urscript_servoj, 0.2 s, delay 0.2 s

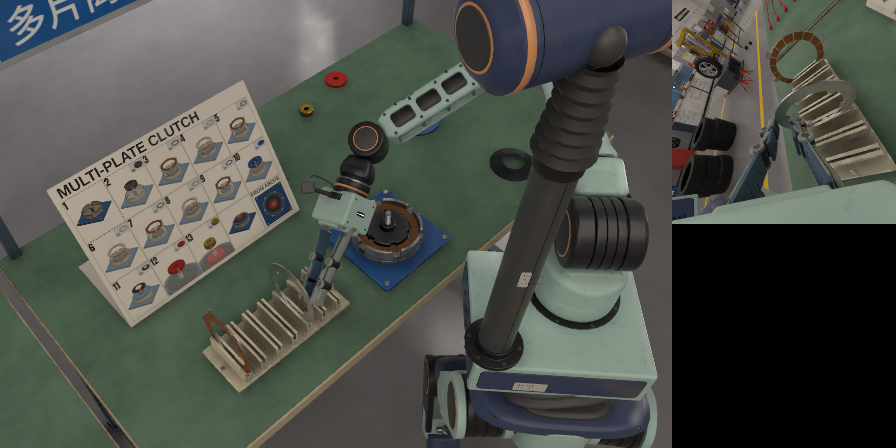R joints -1 77 69 118 -21 39 -52, 52 423 113, -79 29 -54, 58 64 -50, 20. Torso joints 348. Base. Camera -616 339 1130, 63 4 -78, 7 -100 0
servoj([-0.0243, 1.3524, 1.2019, 2.0522, -0.3638, 0.6792, -0.9106])
rq_move(218)
set_torso([0.348])
set_base([0.000, 0.000, 0.0000])

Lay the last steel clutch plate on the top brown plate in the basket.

servoj([0.0068, 1.1354, 1.3388, 2.0586, -0.2817, 0.8157, -0.7663])
rq_move(237)
set_torso([0.349])
